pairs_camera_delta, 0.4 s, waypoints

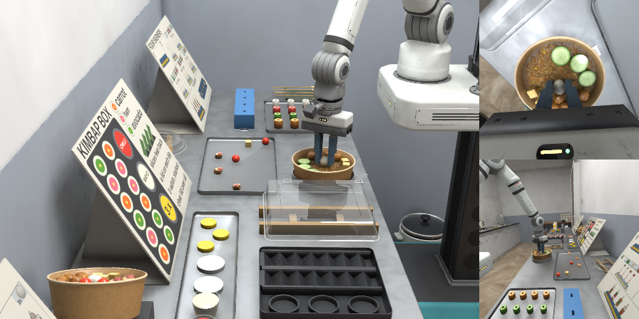R 204 -2 1513, -1 92 39, -87 -20 46, 21. Base. Camera 664, 0 -92 -40

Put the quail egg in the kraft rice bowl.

position x=+1 y=+5 z=+3 rotation rx=+0.1 ry=+0.0 rz=+0.0 grip=+15
